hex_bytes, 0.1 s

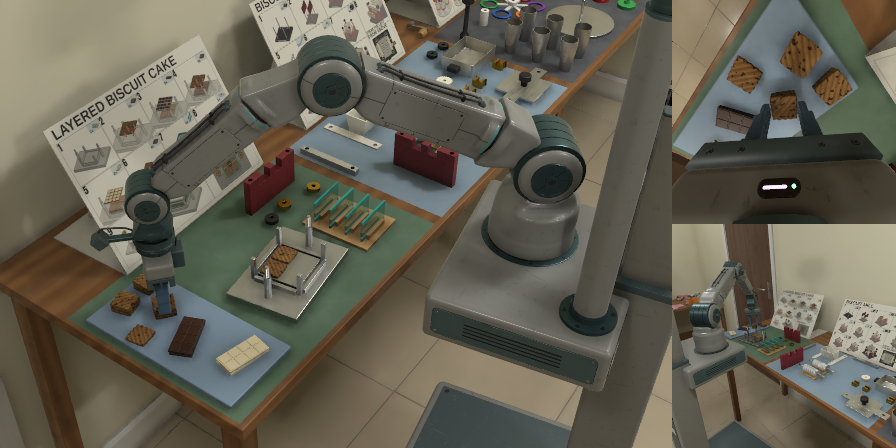R -290 1139 1156, 0 100 0, -25 0 97, 39. Base. Camera 1982, 1 64 77, 100 -1 0

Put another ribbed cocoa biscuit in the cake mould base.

7B77FC75F7FF800855B07800800800
